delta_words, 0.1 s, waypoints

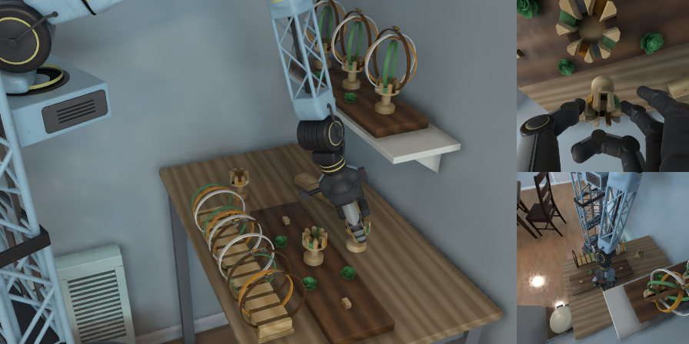R 243 828 1127, 38 93 1, -3 0 100, 57, tips 0 -41 176, 30 66 178, 0 39 180, -30 -25 119. Base. Camera 949, 0 51 86, 100 0 0

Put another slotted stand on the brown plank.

R left 3 up 6 near 12 cw 6 close 15t500507499i500500500m500493499r500500500 B500500500
